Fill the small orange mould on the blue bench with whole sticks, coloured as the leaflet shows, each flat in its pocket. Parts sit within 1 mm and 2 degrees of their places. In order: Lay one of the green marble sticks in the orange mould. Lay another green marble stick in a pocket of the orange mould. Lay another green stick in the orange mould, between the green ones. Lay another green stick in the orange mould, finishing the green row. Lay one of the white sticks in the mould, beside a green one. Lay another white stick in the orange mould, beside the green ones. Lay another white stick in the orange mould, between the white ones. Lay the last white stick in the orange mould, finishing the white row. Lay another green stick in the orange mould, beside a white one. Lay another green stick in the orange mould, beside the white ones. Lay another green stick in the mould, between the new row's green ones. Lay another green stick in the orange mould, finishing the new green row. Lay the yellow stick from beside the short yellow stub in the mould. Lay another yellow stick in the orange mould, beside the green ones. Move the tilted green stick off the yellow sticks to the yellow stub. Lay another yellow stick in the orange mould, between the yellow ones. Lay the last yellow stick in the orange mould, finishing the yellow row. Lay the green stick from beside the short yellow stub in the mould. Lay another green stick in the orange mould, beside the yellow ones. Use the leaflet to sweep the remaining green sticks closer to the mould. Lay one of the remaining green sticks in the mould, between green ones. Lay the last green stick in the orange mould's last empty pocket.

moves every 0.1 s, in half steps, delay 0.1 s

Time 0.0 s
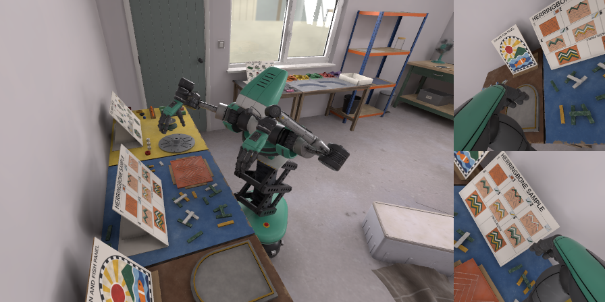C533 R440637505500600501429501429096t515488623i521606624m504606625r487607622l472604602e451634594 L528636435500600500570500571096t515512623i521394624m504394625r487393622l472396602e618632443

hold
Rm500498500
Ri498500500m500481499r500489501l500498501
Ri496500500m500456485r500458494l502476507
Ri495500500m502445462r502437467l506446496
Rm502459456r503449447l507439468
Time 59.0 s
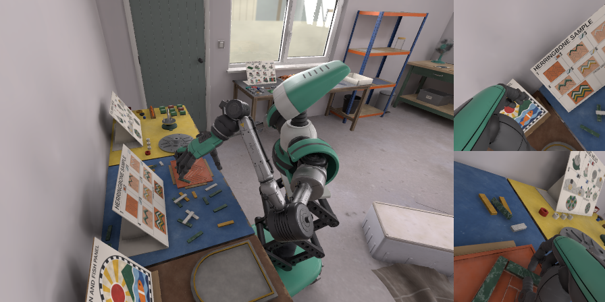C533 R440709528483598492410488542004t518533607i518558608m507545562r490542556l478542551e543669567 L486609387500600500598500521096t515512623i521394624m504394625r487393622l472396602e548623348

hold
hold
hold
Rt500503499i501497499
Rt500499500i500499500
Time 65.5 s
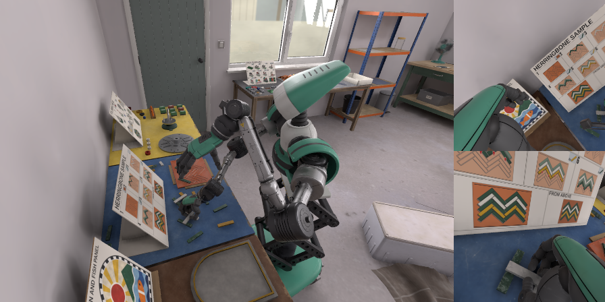C533 R466709424491598481410500544003t518533606i518559607m506543573r490540565l478540559e522661502 L486609387500600500598500521096t515512623i521394624m504394625r487393622l472396602e549622348

Rt500505498i501494498m500500497r500500497
Rm500500497r500500497l501500498
Rm500500497l500500498
Rm500500497r500500497l500500498
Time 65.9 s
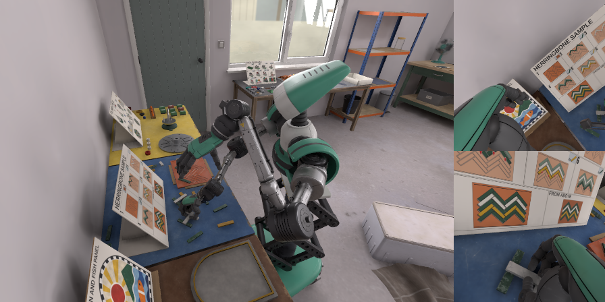C533 R466709424491598481410500544003t518533607i518559608m506544569r490540561l479540556e522661502 L486609387500600500598500521096t515512623i521394624m504394625r487393622l472396602e549622348

Rm500500497l500500498
Rm500500497r500501497l500501498
R500494500
R501484502m500501498l500501498e491486505
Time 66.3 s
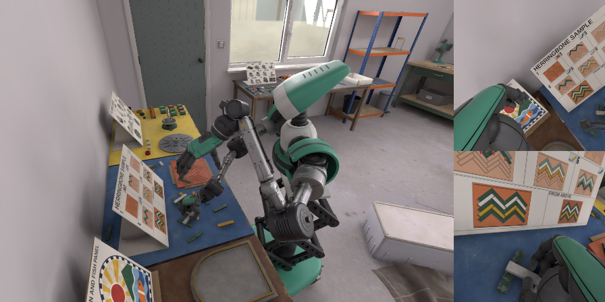C533 R466709424491598481410500544003t518533607i518558608m507544565r490541558l479541553e522661502 L486609387500600500598500521096t515512623i521394624m504394625r487393622l472396602e549622348

R499466507500496500500m500501498r500501498e481476520
R496452523499488503500e479484541
R492458552497466504500
R490472581498448505500r499502499l500501499
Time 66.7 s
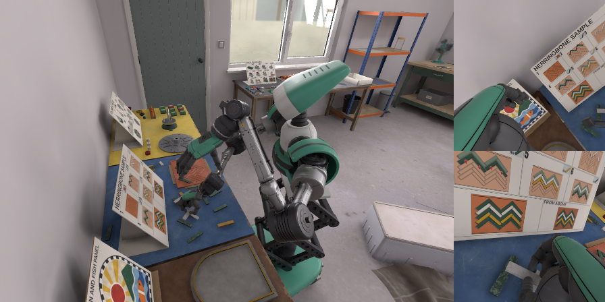C533 R465701428492598479406499534003t518533607i518558608m507545563r490542556l478541551e519658512 L486609387500600501598500521096t515512623i521394624m504394625r487393622l472396602e549622348

R489486600497438506500
R489494600496434505500
R489498600495434503500e524484647
R488498598495434503500e530474634
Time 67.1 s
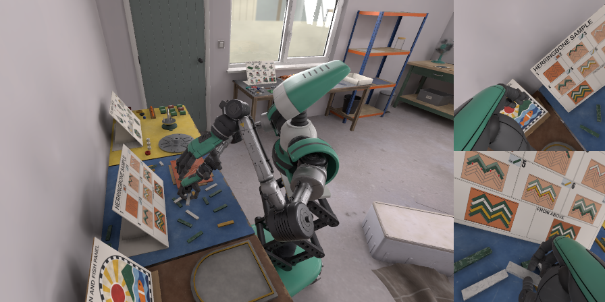C533 R463700446497597476400496495003t518533607i518558608m507545563r490543555l478542551e519659535 L486609388500600501598500521096t515512623i521394624m504394625r487393622l472396602e549622348

R488498598493434504500e535466618
R488498598492434502500
R487498596492436502500
R485498593491440500500
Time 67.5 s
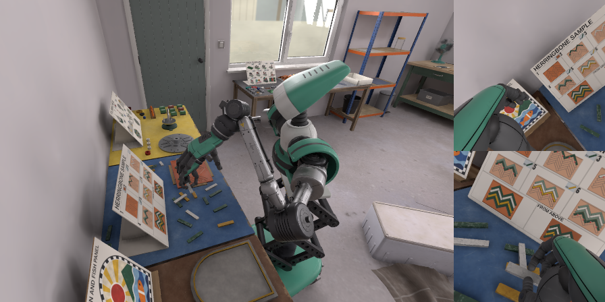C533 R461700465508596473413493451003t517533607i518558608m507545563r490543555l478542551e525653560 L486609387500600501598500521096t515512623i521394624m504394625r487393622l472396602e549622348

R484500591493440499500
R484500591493438499500
R486508583492444498500
R488514570492452498500
